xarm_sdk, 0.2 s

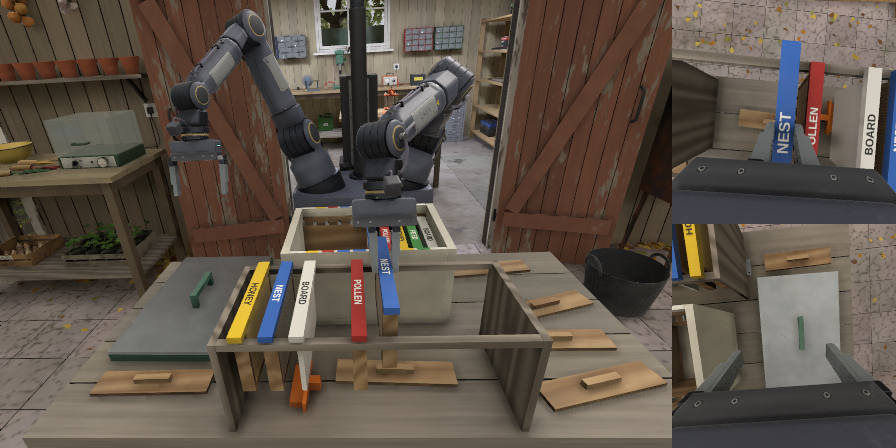R 405 -409 343, 26 0 -97, 0 -100 0, 110. L 684 26 283, 34 1 -94, 1 -100 0, 24. Base. Camera 1251 -23 639, -90 -6 -43, -4 100 -5
right.set_servo_cartesian([405.5, -409.5, 342.9, -179.7, -15.2, 0.1])
right.set_gripper_position(850)
left.set_servo_cartesian([683.5, 26.2, 283.5, -179.8, -19.9, 0.4])
left.set_gripper_position(188)
base.move(0.0, 0.0, 0.0)

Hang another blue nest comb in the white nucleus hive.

right.set_servo_cartesian([405.5, -409.6, 342.8, -179.7, -15.2, 0.1])
left.set_servo_cartesian([683.7, 25.7, 343.1, -179.8, -20.0, 0.3])
left.set_gripper_position(2)
base.move(-0.1, 0.1, 0.0)
